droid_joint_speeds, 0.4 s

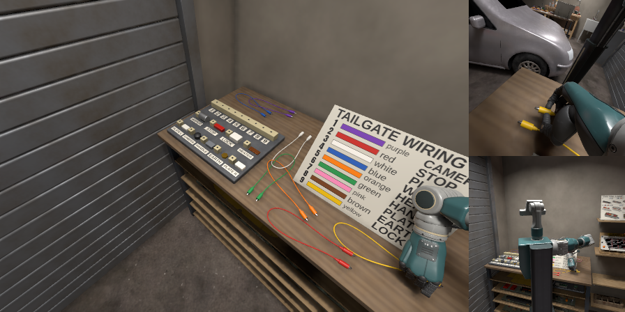R joints 87 65 -123 84 105 -95 -130, 345 -436 878, -16 -35 -92, -89 45 -1, 1, tips 16 35 106, 19 56 108, 6 45 63, -10 42 57, -22 42 51. Torso joints 759. Base. Head 13 47. Camera 131 12 1480, 66 16 -74, 22 -97 0

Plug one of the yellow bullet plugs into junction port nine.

[0.34, 0.34, 0.36, 0.10, 0.51, -0.33, 0.60, 1.00, 0.000, 0.004, -0.001, -0.001, -0.002, -0.001, 0.000, 0.000, 0.000, 0.000, 0.000, 0.000, -0.001, 0.004, -0.003, 0.000, 0.000, 0.000, 0.000, 0.00, 0.00]
